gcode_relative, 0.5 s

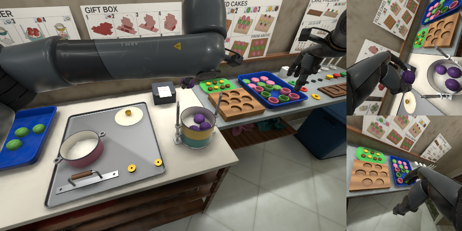R 520 -472 260, 0 0 -100, 86 -51 0, 80, tips 17 -1 124, 28 95 125, 6 95 125, -13 40 67. L 544 -106 272, 17 26 -95, -92 40 -5, 22, tips 16 -19 124, 26 -72 125, 6 -44 69, -13 -41 61. Base. Head -7 43. Camera 132 -11 512, 72 -9 -69, -12 -99 0

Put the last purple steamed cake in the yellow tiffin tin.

T1 G91 G1 X0.0 Y0.0 Z0.0 A0.0 B0.0 C0.0 S80.1
T2 G91 G1 X0.5 Y-13.5 Z-113.3 A0.3 B-0.2 C-0.8 S7.9
